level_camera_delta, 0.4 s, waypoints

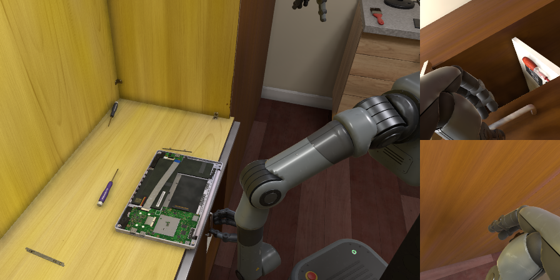R 334 423 1174, 0 100 0, -50 0 87, 96, tips 17 -13 122, 29 106 124, 6 107 125, -18 107 121. L 61 1022 790, -93 20 31, -31 1 -95, 26, tips 17 -26 124, 25 -68 125, 6 -68 125, -14 -67 121. Camera 1582, 3 63 77, 100 -4 0

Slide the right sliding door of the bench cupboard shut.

R500500500 L493500502500500500486t500492500i500508500m500508500r501509499
